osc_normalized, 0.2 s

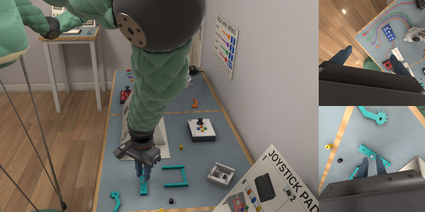R 289 -524 848, 0 0 -100, -14 99 0, 22. L 906 236 1119, 2 1 -100, 0 -100 -1, 110. Base. Camera -167 -1056 1503, 62 62 -49, 71 -70 0

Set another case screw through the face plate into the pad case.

[-0.001, -0.004, -0.065, 0.000, 0.000, 0.000, 0.59, 0.000, 0.000, 0.000, 0.000, 0.000, 0.000, -1.00, 0.000, 0.000, 0.000]
